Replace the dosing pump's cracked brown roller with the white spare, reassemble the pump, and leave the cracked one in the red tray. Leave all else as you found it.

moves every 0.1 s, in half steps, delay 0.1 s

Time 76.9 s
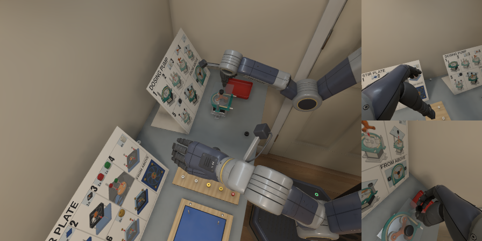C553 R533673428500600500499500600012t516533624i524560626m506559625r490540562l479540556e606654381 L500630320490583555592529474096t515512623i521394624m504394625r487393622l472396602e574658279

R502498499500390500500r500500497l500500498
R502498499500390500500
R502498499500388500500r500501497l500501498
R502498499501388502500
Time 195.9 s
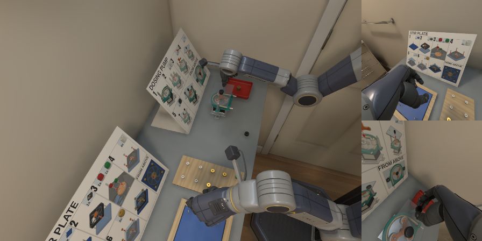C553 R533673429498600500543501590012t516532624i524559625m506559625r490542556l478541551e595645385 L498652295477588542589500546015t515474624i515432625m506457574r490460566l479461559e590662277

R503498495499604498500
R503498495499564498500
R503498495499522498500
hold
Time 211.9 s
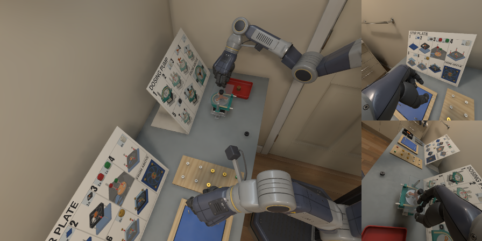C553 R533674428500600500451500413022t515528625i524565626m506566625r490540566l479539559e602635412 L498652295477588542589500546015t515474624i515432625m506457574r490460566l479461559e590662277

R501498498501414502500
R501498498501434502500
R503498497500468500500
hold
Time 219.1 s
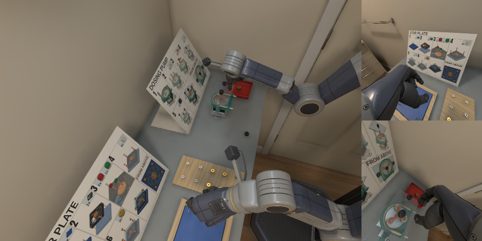C553 R540667416500600500531500595030t515524624i524569626m506569625r490541566l479540559e601651374 L498652295478588542589500546015t515474624i515432625m506457574r490460566l479461559e589662277

R517506471500462500500
R517508471500462500500
R517510471500462500500
R517510473500462500500
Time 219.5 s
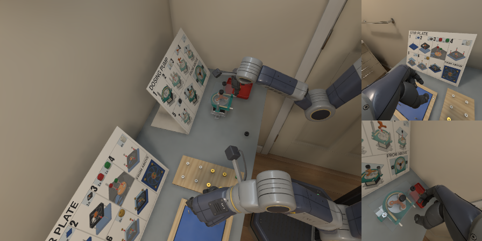C553 R543669410500600500503500600030t515524624i524569626m506569625r490541566l478539560e612657372 L498652295478588542589500546015t515474624i515432625m506457574r490460566l479461559e589662277

R516510473500462500500
R516510473500462500500
R515512471498462501500
R515512471498462501500
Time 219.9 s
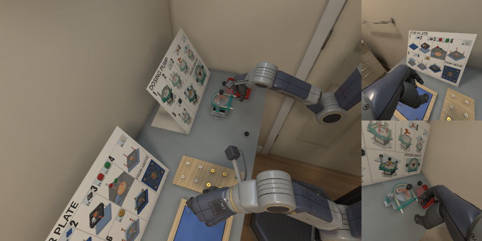C553 R546672404500600500474500596030t515524624i524569626m506569625r490541566l478539560e622661372 L498652295478588542589500546015t515474624i515432625m506457574r490460566l479461559e589662277

R516512473500462500500
R516512473500462500500
R516514473500462500500
R514514474501460502500
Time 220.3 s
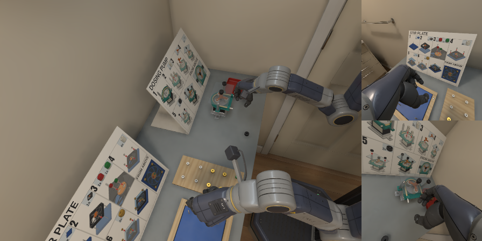C553 R549675398500600500447500585030t515524624i524569626m506569625r490541566l478539560e633663371 L498652295478588542589500546015t515474624i515432625m506457574r490460566l479461559e589662277

R513516472501460502500
R513516472500462500500
R514518474500462500500
R512518476498462501500
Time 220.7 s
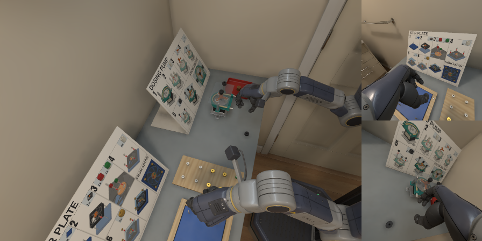C553 R552678392500600501425500566030t515524624i524569626m506569625r490541566l478539560e643663370 L498652295478588542589500546015t515474624i515432625m506457574r490460566l479461559e589662277

R510520477498462501500
R510520475500462500500
R508522477500462500500
R507524480500462500500
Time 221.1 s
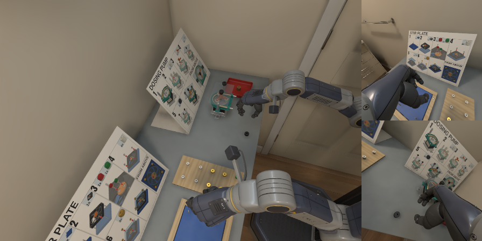C553 R554683386500600500409500541030t515524624i524569626m506569625r490541566l478539560e649663368 L498652295478588542589500546015t515474624i515432625m506457574r490460566l479461559e589662277

R506526482500470500500
R502526485500478500500
R502516491500488500500
R501506498
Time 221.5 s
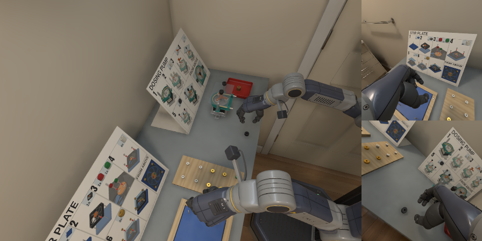C553 R554688383500600500402500521030t515524624i524569626m506569625r490541566l478539560e652663368 L498652295478588542589500546015t515474624i515432625m506457574r490460566l479461559e589662277

hold
hold
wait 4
R500498500
hold
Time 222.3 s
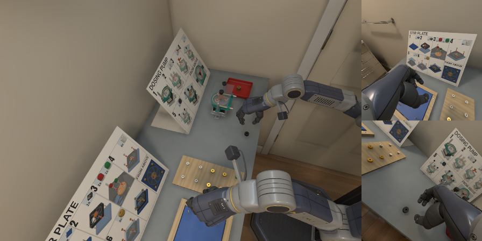C553 R554689383500600500402500521030t515524624i524569626m506569625r490541566l478539560e652663368 L498652295478588542589500546015t515474624i515432625m506457574r490460566l479461559e589662277

hold
hold
R504516493
R505534486
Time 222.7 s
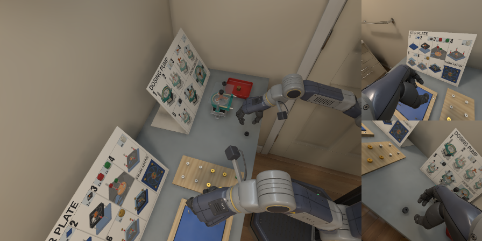C553 R554690382500600500402500521030t515524624i524569626m506569625r490541566l478539560e653663368 L498652295478588542589500546015t515474624i515432625m506457574r490460566l479461559e589662277

R504544482
R501548481
R499544482
R500534484
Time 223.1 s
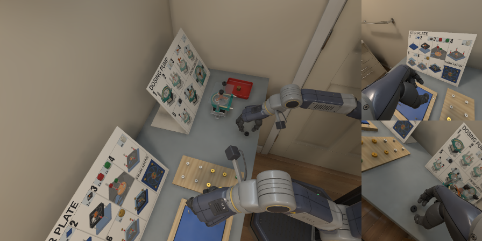C553 R554700378500600500402500521030t515524624i524569626m506569625r490541566l478539560e656662368 L498652295478588542589500546015t515474624i515432625m506457574r490460566l479461559e589662277

R500518492
R501506498
hold
hold
Rt500505500i500494500m500495500
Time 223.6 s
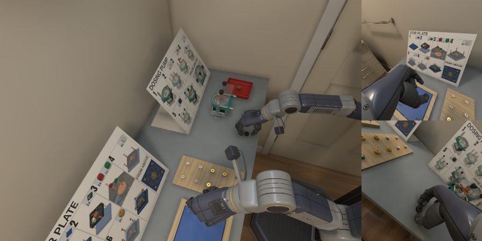C553 R554702377500600500402500521030t515524624i524569626m506569625r490541566l478539560e657662368 L498652295478588542589500546015t515474624i515432625m506457574r490460566l479461559e589662277

hold
R500498500t500505500i500494500m500495500
Rt500505500i500494500m500495500
Rt500504500i500494500m500495500
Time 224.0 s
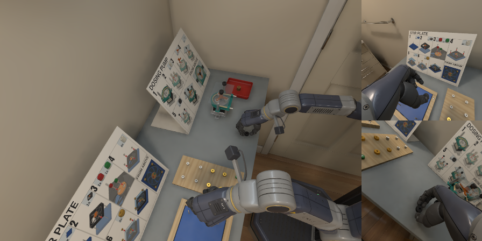C553 R554702377500600500402500521017t515530625i524562626m506563625r490541566l478539560e656662368 L498652295478588542589500546015t515474624i515432625m506457574r490460566l479461559e589662277

Rt500505500i500494500m500495500
Rt500500499i499499500m500495500
Rt501503499i499497499m500499499
Rt501509497i499495498m500498498r500500499l501501499
